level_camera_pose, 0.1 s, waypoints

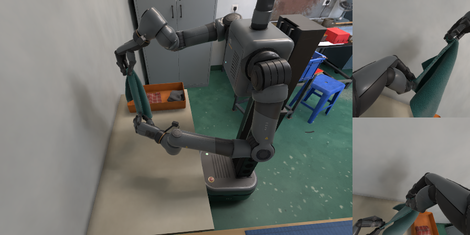R -220 361 629, -15 98 -14, -96 -11 28, 1, tips 16 36 124, 24 53 125, 6 55 125, -13 47 121. L -197 574 587, -39 4 92, 86 38 34, 0, tips 14 -38 124, 24 -51 125, 6 -49 124, -13 -48 121. Base. Camera 780, -3 71 70, 100 4 0
R445590407485598486404489528001t500500500i500500500m500500500r500500500 L451643397461504592586538534000t500500500i500500500m500500500r500500500 B500500500

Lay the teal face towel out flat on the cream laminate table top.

R443592414487597482402490519000t505535482i498478489m500488494 L450640391464527589589538524000t507465482i498524488m500511494r500499500
